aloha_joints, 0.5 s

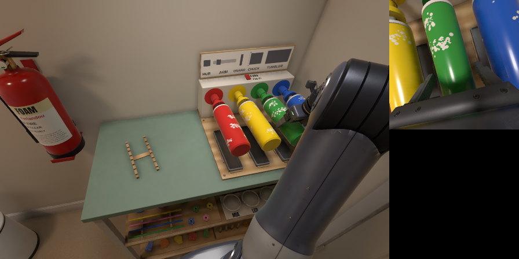R joints 47 30 80 22 54 -58, 472 -338 150, 43 -1 -90, 0 -100 1, 88. Torso joints 407. Base. Head -12 44. Camera 21 135 637, 70 -15 -70, -21 -98 0
[0.817, 0.519, 1.396, 0.393, 0.942, -1.004, 0.80, 0.407, 0.000, 0.000, 0.000, -0.210, 0.768]

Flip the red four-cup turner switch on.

[0.682, 0.595, 1.118, 0.405, 1.011, -0.831, 0.80, 0.407, 0.000, 0.000, 0.000, -0.210, 0.768]
